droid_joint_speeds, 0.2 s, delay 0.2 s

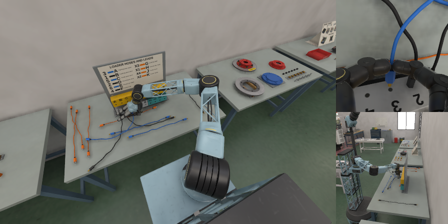R joints 42 91 79 106 -92 59 -26, 727 178 49, 13 32 -94, -3 95 32, 2, tips 0 -14 158, 30 118 163, 0 11 161, -30 116 165. Torso joints 619. Base. Camera 9 172 915, 57 -25 -78, -41 -91 0

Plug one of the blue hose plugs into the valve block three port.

[-0.10, -0.01, 0.04, -0.22, 0.33, 0.17, -0.27, 1.00, 0.000, 0.000, 0.000, 0.000, 0.000, 0.000, 0.000, 0.000, 0.000, 0.000, 0.000, 0.000, 0.000, 0.000, 0.000, 0.00]
